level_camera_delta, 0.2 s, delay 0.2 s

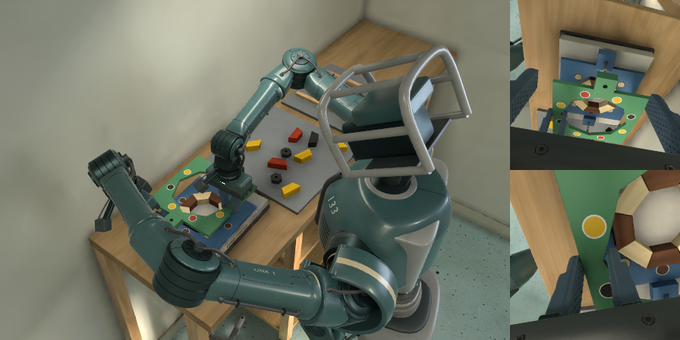R -61 1004 893, 1 100 0, -82 1 57, 25. L -238 883 747, 17 96 23, -80 0 61, 110. Base. Camera 1139, 0 70 71, 100 0 0

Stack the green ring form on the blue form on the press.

R499505499499500501475 L500500500 B500500500
